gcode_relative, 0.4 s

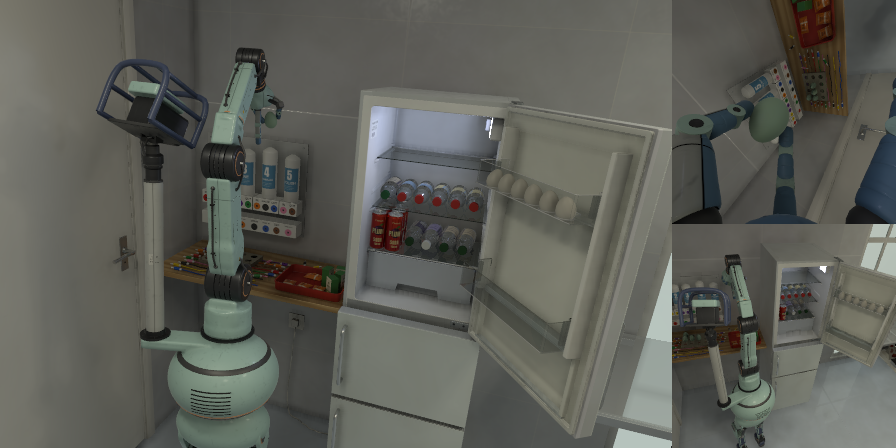R 332 -41 717, 63 -9 -77, -32 88 -36, 96, tips 0 -46 146, 97 56 127, -7 7 148. Base. Camera -1391 -330 925, 95 1 -31, 3 -100 7

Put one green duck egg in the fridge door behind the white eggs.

G91 G1 X-25.2 Y-9.2 Z35.8 A-0.4 B-1.4 C-0.6 S81.5
